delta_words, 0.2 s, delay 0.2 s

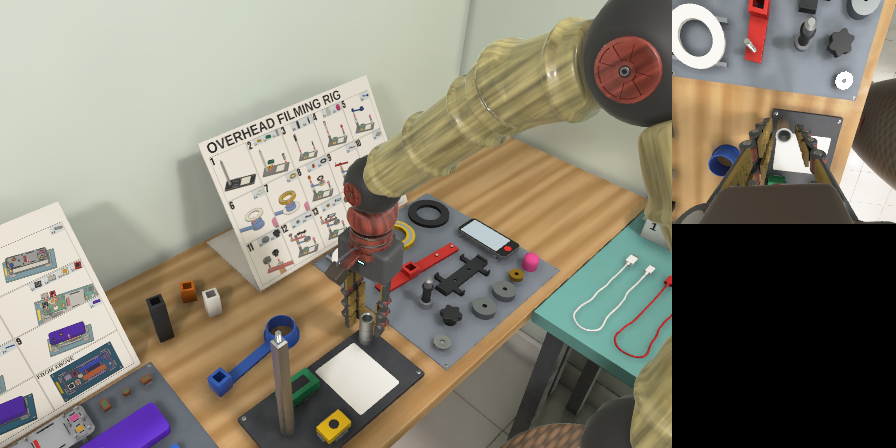R 54 732 631, 0 100 -1, 79 -1 -61, 36. Base. Camera 795, 0 64 77, 100 0 0

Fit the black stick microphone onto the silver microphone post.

R right 4 up 36 away 2 tipaway 0 B500500500
